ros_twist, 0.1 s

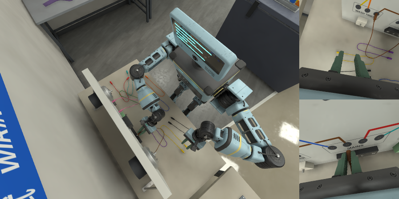R 585 60 150, 74 -1 -67, -1 -100 1, 11. L 406 303 254, 42 4 -91, 8 -100 0, 30. Base. Camera 609 219 1133, -22 -30 -93, -80 60 -1

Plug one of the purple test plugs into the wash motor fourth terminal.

right_twist: {linear: {x: 0.046, y: 0.000, z: -0.001}, angular: {x: 0.00, y: 0.00, z: 0.00}}
right_gripper: {position: 0.000}
left_twist: {linear: {x: 0.000, y: 0.000, z: 0.000}, angular: {x: 0.00, y: 0.00, z: 0.00}}
left_gripper: {position: 0.030}
cmd_vel: {linear: {x: 0.000, y: 0.000}, angular: {z: 0.00}}
